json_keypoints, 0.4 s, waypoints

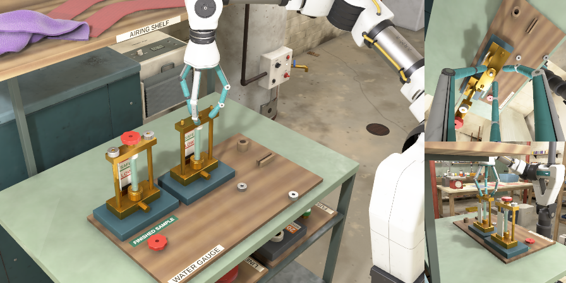R 570 46 226, 2 0 -100, -100 -2 -2, 43, tips 0 -29 199, 23 14 199, -24 14 199. Base. Camera -220 805 889, 58 -59 -56, -70 -71 2
{"arm": {"points": [568.1, 46.5, 345.5, 601.9, 47.0, 226.1, 538.9, 45.4, 224.9], "thumb": [0.0, -29.4, 198.9], "index": [23.4, 13.7, 198.6], "middle": [-23.6, 13.7, 198.6]}, "base": [0.0, 0.0, 0.000]}

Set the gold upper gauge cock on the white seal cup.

{"arm": {"points": [542.5, 26.5, 374.7, 560.8, 28.0, 255.2, 531.8, 22.4, 254.4], "thumb": [0.0, -17.8, 197.2], "index": [12.6, 7.3, 196.3], "middle": [-12.8, 7.3, 196.3]}, "base": [0.0, -0.2, 0.000]}
